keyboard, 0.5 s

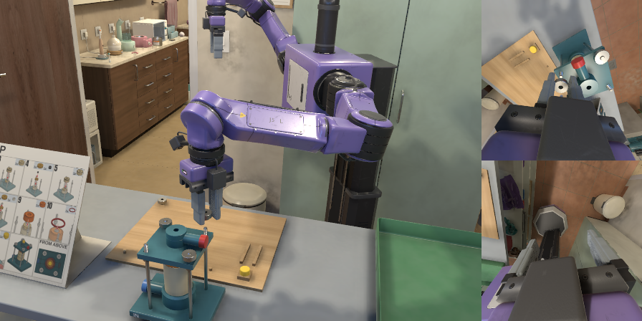R -79 277 1537, 0 100 0, -18 0 98, 94. L -56 461 757, 0 100 0, -81 0 -58, 27. Base. Camera 676, 1 41 91, 100 -3 0

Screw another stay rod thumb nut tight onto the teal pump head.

L> f16 x10
